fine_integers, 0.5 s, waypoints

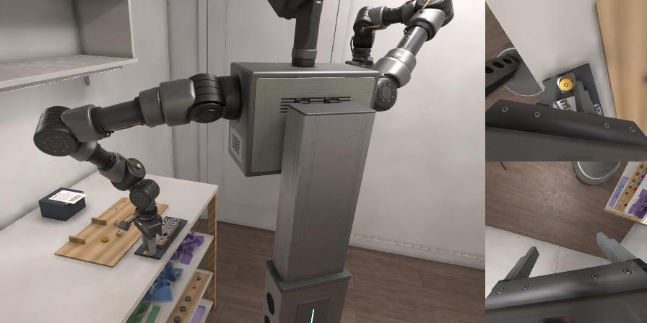R 419 -447 491, 0 0 -100, 0 100 0, 110. L 180 427 29, 0 0 -100, 92 40 0, 32. Base. Camera -763 423 742, 87 -29 -39, -29 -95 4
41890,-44688,49104,2,-31413,0,11000,17951,42676,2883,-17199,-26274,7,3182,0,0,0

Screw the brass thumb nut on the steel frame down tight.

41905,-44696,49103,2,-31414,0,11000,17892,42646,2858,-2668,-31297,7,2953,0,6,1
